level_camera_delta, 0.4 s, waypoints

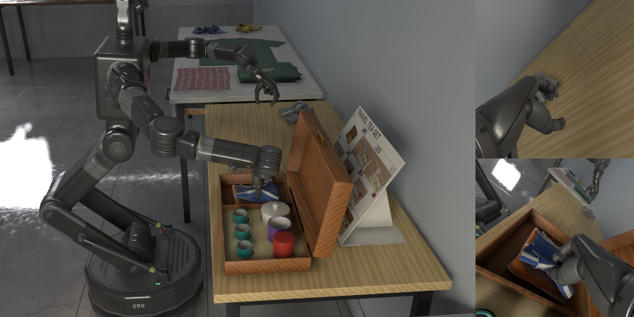R 59 819 1380, -1 99 13, -7 -13 99, 0, tips 16 35 124, 24 48 125, 6 47 125, -10 43 56, -22 42 51. L 114 767 2064, -9 100 0, -100 -9 2, 46, tips 15 -16 125, 24 -78 125, 6 -78 125, -10 -40 66, -21 -39 60. Base. Camera 870, 0 45 89, 100 1 0

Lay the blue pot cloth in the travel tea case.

R500503499500500500501t505540478i493479489m498482488r500500500l500500500 L500500500500500500501t500500500i500500500m500500500r500500499l500500500 B500500500
